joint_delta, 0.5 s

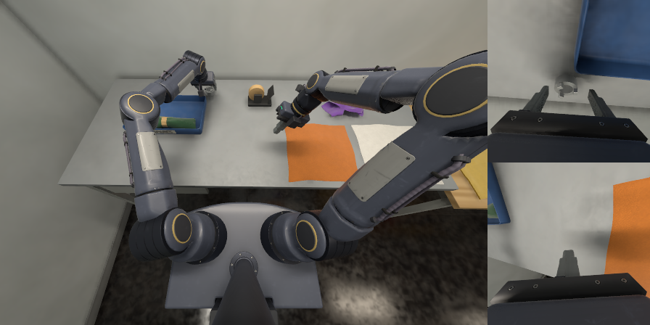R joints -6 23 -5 103 9 53 -3, 447 -134 964, 0 43 -90, -1 -90 -43, 0. L joints 11 70 41 42 -70 57 23, 774 192 904, 48 0 -88, 1 100 0, 78. Torso joints 495. Base. Head 0 63. Camera 37 0 1489, 45 0 -89, 0 -100 0

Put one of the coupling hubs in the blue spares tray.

L485549494435502486473500 B500500500
